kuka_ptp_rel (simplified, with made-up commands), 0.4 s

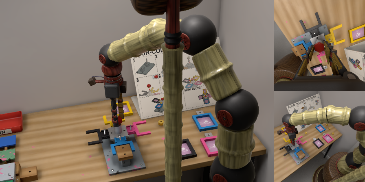R joints -38 2 27 93 0 57 141, 451 324 135, 1 0 -100, 97 -23 1, 39. Torso joints 121. Camera -799 341 1059, 84 -7 -54, -11 -99 -5

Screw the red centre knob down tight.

PTP_REL {A1 -0.08, A2 0.10, A3 -0.02, A4 -0.09, A5 -0.35, A6 0.05, A7 13.73}
GRIP(50.1)
